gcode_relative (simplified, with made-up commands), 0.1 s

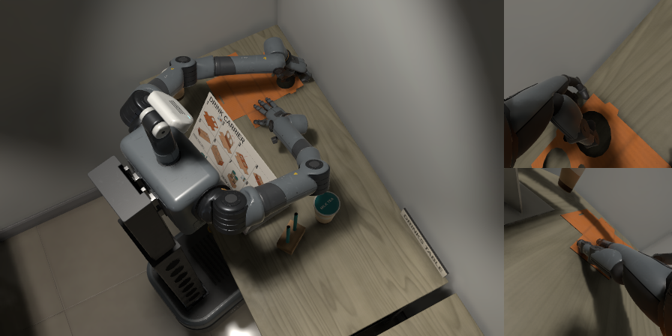R 517 113 -25, 0 12 -99, 12 99 12, 47, tips 71 88 86, 34 146 93, 6 156 98, -22 148 93. L 705 196 19, -12 6 -99, -89 44 13, 28, tips 17 -17 107, 27 -79 111, 6 -44 75, -13 -40 67. Base. Camera -148 -685 1792, 24 35 -90, 77 -64 -4

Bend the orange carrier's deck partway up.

T1 G91 G1 X0.0 Y0.0 Z0.0 A0.0 B0.0 C0.0 S48.9
T1 M100 (middle) 0.0 2.4 -2.4
T2 G91 G1 X-2.7 Y0.4 Z10.1 A-0.5 B-1.0 C0.0 S24.9
T2 M100 (index) -0.9 1.0 -0.7
